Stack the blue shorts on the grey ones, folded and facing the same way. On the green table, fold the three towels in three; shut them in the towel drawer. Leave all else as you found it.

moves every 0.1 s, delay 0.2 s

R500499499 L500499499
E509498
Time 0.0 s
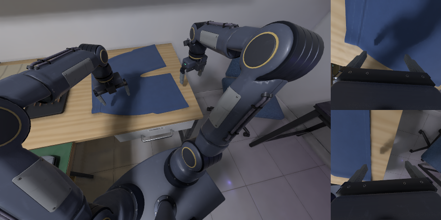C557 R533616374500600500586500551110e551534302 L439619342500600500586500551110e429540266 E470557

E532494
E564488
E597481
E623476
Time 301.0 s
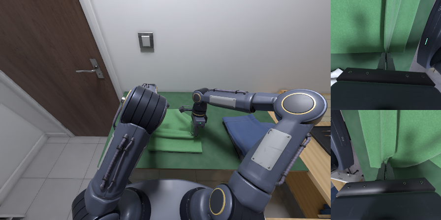C549 R540652336499594466501534594003e590564306 L479651343500594465499465406003e486556298 E500549

R501509506497500500500 L499510505
R500508505498500500500 L500509504498500500500
R500507504498500500500 L500509504498500500500
R500504502 L500505502498500500500
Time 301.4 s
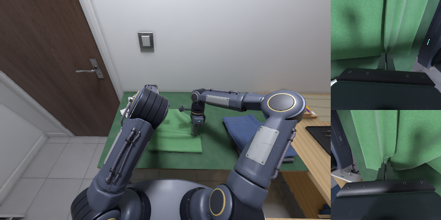C549 R541658340499591458501542591003e588570312 L479657348499591458499458409003e487563305 E500549

L499501500
hold
hold
hold
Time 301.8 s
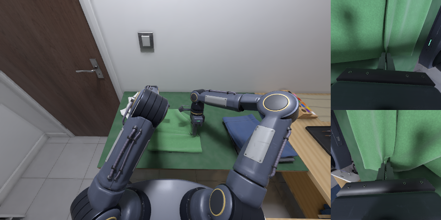C549 R541660341498590456501544590003e588572314 L480660349499590456499456410003e487566308 E500549

hold
hold
R499499499 L498499499
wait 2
L499499499
hold
R500495498
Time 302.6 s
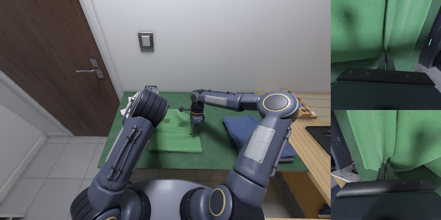C549 R541660341498590457501543590003e588572314 L479660349499590456499456410003e487566308 E500549

R500488498
R499487498499499499515 L499499500500500500514
R499492499499499499508 L499499501500500500509
R500498500500500500519 L499499502500500500520
R500499501500500500500 L500498503
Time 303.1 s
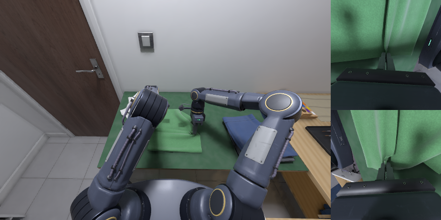C549 R541656341499590456501544590003e588570313 L479660349499590456499456410003e487566308 E500549

R499498500500500500531 L500498502500500500517
R499498500 L500499502
R501497503501500500500 L500499505501500500500
R503495510504500500500 L500498512504500500500
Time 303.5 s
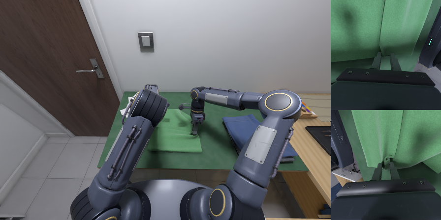C549 R541656342499590456501544590029e588570313 L479659351499590456499456410032e486566309 E500549

R504493514506500500500 L500497516507500500500
R504492514507500500500 L501496518507500499500
R503491514507500499503 L501494517507500499504e501502501
R502490512507500499500 L501492516507500500500
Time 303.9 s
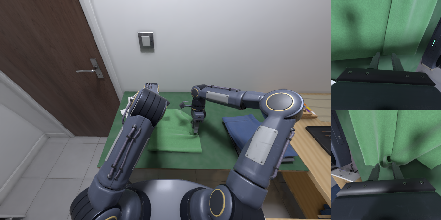C549 R542654345499592461501539592034e588569312 L480659355499592461499461408034e486567310 E500549

R501489510507500500506 L502490515507500500507
R501488510507500500500e503496495 L501489515507500500500
R501488511507500500503 L501489515507500500503
R502488510507500500500 L502489515507500500500
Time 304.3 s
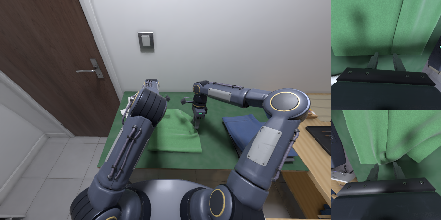C549 R543650351499596470501530596040e588566309 L480656363500595470499470405041e486566309 E500549

R501488510507500500503 L502489515507500500503
R501488510506500499500 L501489515507500500500
R501488510506500499504 L501489514506500499503
R501488510507500500500 L502489515506500499500
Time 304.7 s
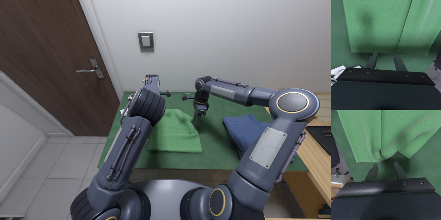C549 R544645356499598480501520598046e588564307 L481651370499598480499480402047e485565308 E500549

R500491507505500500500 L501491511505500500500
R500495503 L500495504503500500500
R499498501501500500500
L499500499
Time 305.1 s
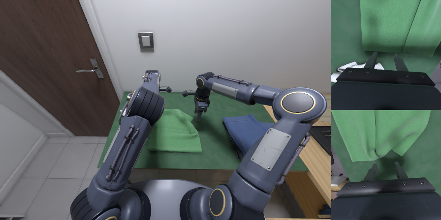C549 R545641360500599489501511599050e588562305 L482647376500599488499488401050e485564308 E500549

hold
hold
R498506503501506500497 L500504504501501500503
R497512507502512499495 L501508509502501500497
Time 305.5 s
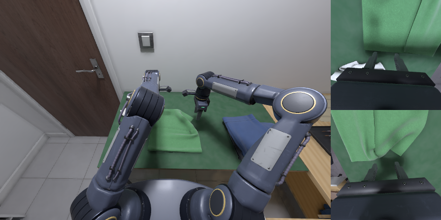C549 R545641361500599489501511599050e588561305 L482647376500599489499489401050e485564308 E500549

R497515509502514499505 L500511511502501500500e503512508
R496515510503514499490 L500511511503501500492
R497516510503515499500 L501510511503501500500
R497515509502515499496 L500510510503501500491
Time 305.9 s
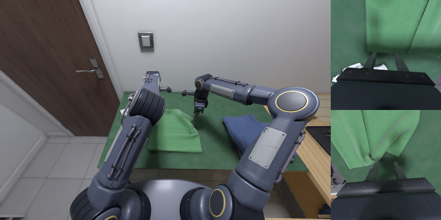C549 R544646364499600492518508598045e587563307 L482651380500600491497491400053e485567310 E500549

R497515509502514499500 L500511510
R496514509503514499500 L500511511502501499500
R496515510503514499500 L500511511503501499500
R497515510502514499496 L500509511503501500496
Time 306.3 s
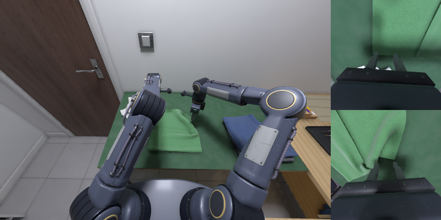C549 R543653369499600495539505592040e585565310 L483656385500600495496495400044e485571313 E500549

R497515509502514500500 L501510510503502500500
R497515508503514500500 L501510510
R498511505502509499500 L500509506
R499508501e500508505 L499508502501500500500
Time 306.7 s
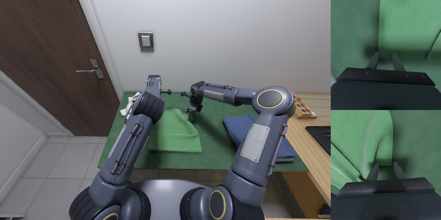C549 R542660373499600499557502582038e582568314 L483660390500600499494499400040e485575316 E500549

R499506500 L499506499
R500506499 L500506498
R499506499 L500506499
R499506499 L499506499
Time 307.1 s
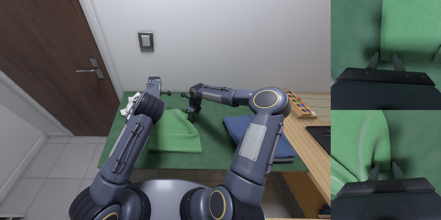C549 R541663374500600500562500579036e581570316 L483663391500600499494499400040e484577318 E500549

R500504499 L499505499
hold
hold
R499504498500500500496 L499504498500500500495
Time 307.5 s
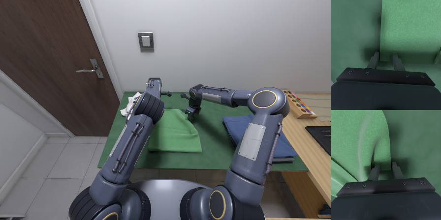C549 R541665374500600500562500579036e581571317 L483665392500600500494500400040e484578319 E500549

R499504497500500500491 L499504497500500500490
R498504497 L499504496
R499503498501500499491 L499503497501500500490
R500503499 L499504498
R500503499501500499495 L499503498501500500494
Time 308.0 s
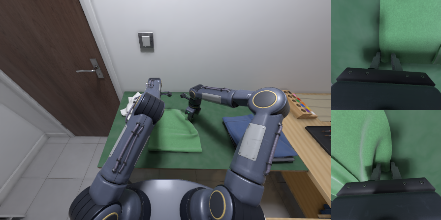C549 R541665374499600499561501579028e582571317 L483665391500600499494499400030e485578319 E500549

L499503497
R500503499501500499495 L499503498501500500495
R499503498 L499503497
R500503499500500500496 L499503498500500500494
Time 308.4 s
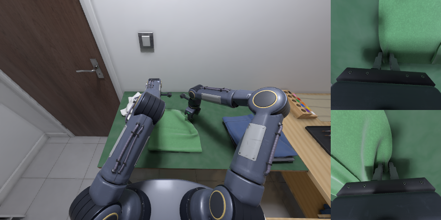C549 R540665373499600500561501579018e581571317 L483665390500600499494499400020e485576318 E500549

R499503498 L499503497e504502499
R500503499501500499497 L499503498500500500497
R499502498 L499503497
L499503496
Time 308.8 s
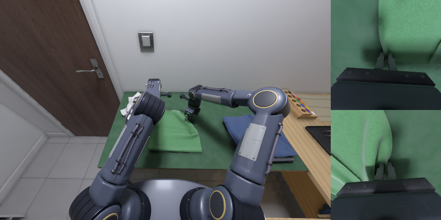C549 R540665373499600499562501579010e581570317 L483665389500600499493499400011e486576317 E500549

R499502498 L499502495
R499502497 L499502495
hold
hold
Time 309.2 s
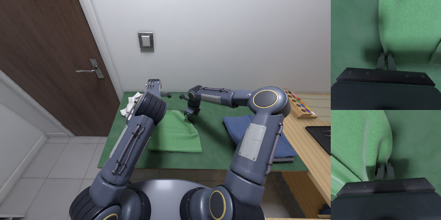C549 R539665372500600500562500579006e581570316 L483665388500600500494500400007e486575316 E500549

hold
R500499499
R501496500
R502494502
R502493503500499500500
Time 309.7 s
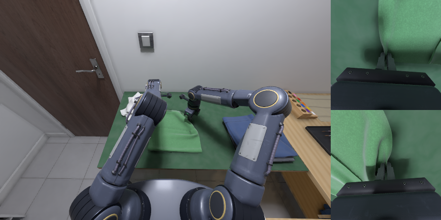C549 R539665372500600500562500579005e581569316 L483665388500600500494500400007e486575315 E500549

R504494506500493500500
R506496509500487500500
R506499509500485500500
R506499509500485500500
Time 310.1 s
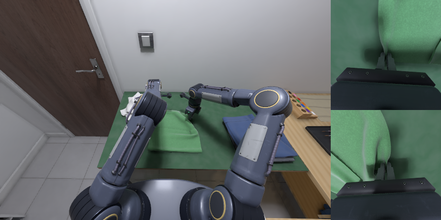C549 R541662374500600500558500581005e581569315 L483665388500600500494500400007e486575315 E500549

R506498510500484500500
R506498510500484500500
R507498510501484500500
R507498509501484500500
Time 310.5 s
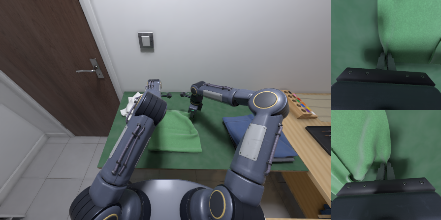C549 R543662378500600500538501592005e583573317 L483665388500600500494500400007e486575315 E500549

R506498509500484500500
R505498509500486499500
R504499505500491499500
hold
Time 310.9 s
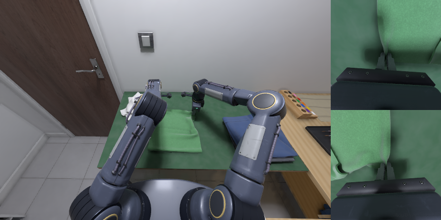C549 R546661383499600500515500599005e584576318 L483665388500600500494500400007e486575315 E500549

hold
hold
hold
R500498502
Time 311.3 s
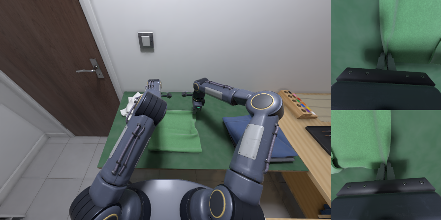C549 R548661384500600500507500600005e583577319 L483665388500600500494500400007e486575315 E500549

R501497504
R502497505
R503496504 L499501496
R501494499 L499495495
R500492494 L499488494
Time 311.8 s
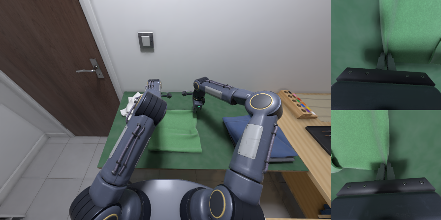C549 R548661385500600500507500600005e583577320 L483665388500600500494500400007e486575315 E500549

R499491492e505497496 L499483495
R499491491 L499481495
R498488488502499500500 L498480492502500500500
R497484484503499500500 L498480488503500500500
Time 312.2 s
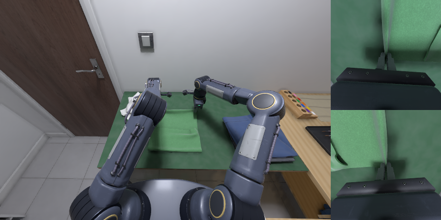C549 R549658384500600500507500600005e584576318 L483661386500600499493499400006e486572314 E500549

R496481482503500500500 L498479486504500500500
R496482483503500500500 L498480486504500500500e504483482
R497483484504500500500 L498482486503500500500
R498484483504500500500 L498484485503500500500
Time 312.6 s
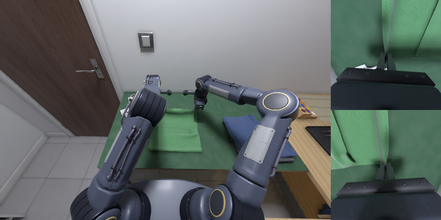C549 R548652379500600503506497600005e587569313 L483652382500600503494503400006e486564307 E500549

R498485484504500500500 L498485483504500500500
R498485484503500500500 L498485483504500500500
R498485483503500500500 L499485484504500500500
R498486483504500500500 L499486484504500500500
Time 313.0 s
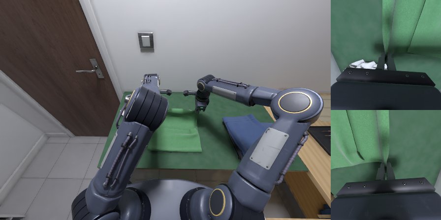C549 R547646373500600509506491599005e588562305 L482646377501600508494508401006e487556298 E500549

R498489482504500500500 L498488482504500501500
R498492481504500500500 L497492480504500501500
R498493480505500500500 L498494480504500500500e500489477
R498493479505500500500 L498494480505500499500e500489476
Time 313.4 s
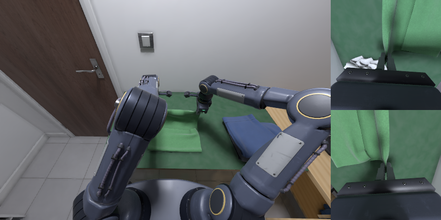C549 R547640365500599515507485599005e589555296 L482640369500599515493515401006e486549289 E500549

R498493480504500500500 L498493480505500500500
R498494480504500500500 L498494479504500500500
R498499480504500500500 L498498479504500500500
R498503479504500500500 L498503480503500500500
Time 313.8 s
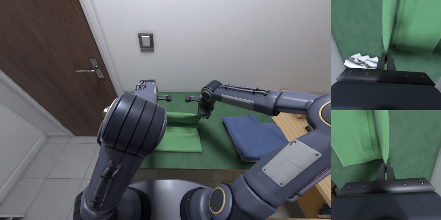C549 R546637357500598522507478597005e589549286 L481637361500598522493522403006e486544278 E500549

R498505480503500499500 L498505481503500500500
R498505480503500499500 L498505480503500500500
R498505480503500500500 L498505480503500500500
R498505480503500500500 L498506480503500500500
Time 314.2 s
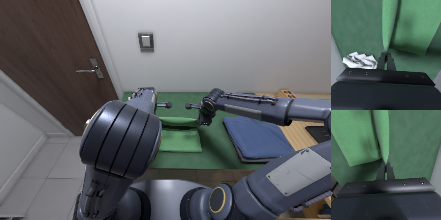C549 R546638348500596527507473596005e588544278 L481638352500596527493527404006e484540270 E500549

R498508482 L498509482e501499488
R498511484 L498511484
R499513485 L498513485
R498513485 L498513484
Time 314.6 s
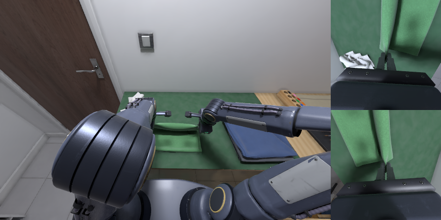C549 R545640341500595531507469595005e586542272 L480640345501595530493530405006e483539263 E500549

R498512484 L499513483
R498513484 L499513484
R499516486498500500500 L499516487498500500500
R499520488496500500500e507508517 L499520488496500500500
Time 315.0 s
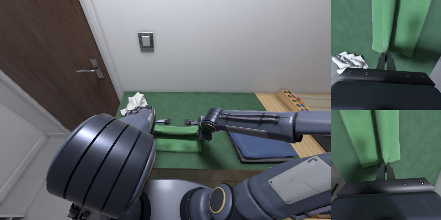C549 R545646335500595531507469595005e586541272 L480646339500595530493530405006e482538262 E500549

R499522489495500500500 L498522489496499500500
R499520489496500500500 L498520489496499500500
R498511493498500500500 L499511493497500500500
R499504497
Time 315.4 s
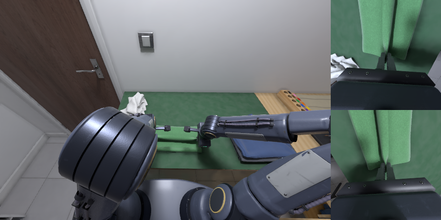C549 R544655329500597526507474596005e587544278 L480655333500597526494526404006e483539266 E500549

hold
hold
hold
R499500496498500500500 L499501496498500500500
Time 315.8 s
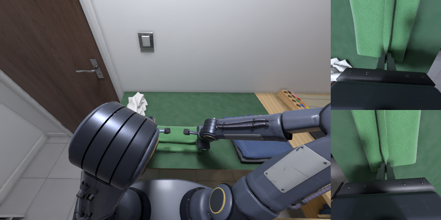C549 R544658327500597524507476597005e588545281 L480658331500597524494524403006e483540269 E500549

R499501493496500500506 L499501493497500500505
R499500493496500500500 L499501493496500500500
R499499495497500500517 L499500495497500500517
R499499497497500500500 L499500496497500500500
